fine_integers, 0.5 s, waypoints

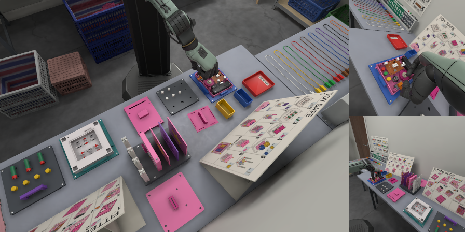R 431 243 64, -2 2 -100, 58 81 0, 6, tips 22 38 128, 24 75 130, 8 52 89, -13 48 79. Base. Camera 988 53 770, -45 5 -89, 9 100 1
43099,24279,6438,-9541,-29646,-203,648,2231,3770,12835,2383,7458,13016,818,5198,8905,-1335,4834,7932,0,0,0

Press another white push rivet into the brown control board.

48681,14539,5020,-13360,-28392,61,648,2237,3783,12835,2383,7451,13007,816,5212,8916,-1335,4861,7974,-2,0,-1
